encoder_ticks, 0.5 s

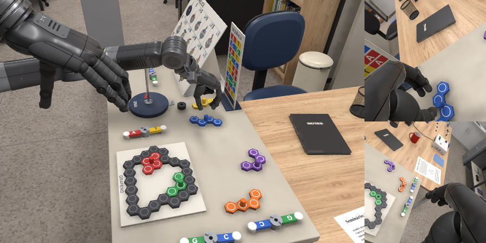R joints 130 19 -69 96 -93 109 -105, 436 -26 384, 0 0 -100, 100 0 0, 96, tips 15 -12 123, 21 106 124, 4 106 125, -13 107 122, -28 104 102. L joints 84 37 -61 58 53 -68 28, 716 345 73, -1 0 -100, -98 -18 1, 25, tips 15 -27 125, 23 -67 125, 6 -67 125, -10 -40 66, -21 -39 60. Torso joints 200. Base. Camera 537 -414 647, 10 76 -64, 99 -13 0
3522,2266,1261,3138,985,3293,853,96,15,-12,123,21,106,124,4,106,125,-13,107,122,-28,104,102,3008,2465,1356,2703,2646,1270,2364,25,15,-27,125,23,-67,125,6,-67,125,-10,-40,66,-21,-39,60,200,0,0,2048

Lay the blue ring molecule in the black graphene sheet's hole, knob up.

3522,2266,1261,3138,985,3293,853,96,15,-12,123,21,106,124,4,106,125,-13,107,122,-28,104,102,2966,2462,1356,2697,2630,1312,2372,23,15,-30,125,23,-66,125,6,-66,125,-10,-41,67,-21,-39,60,200,0,0,2048
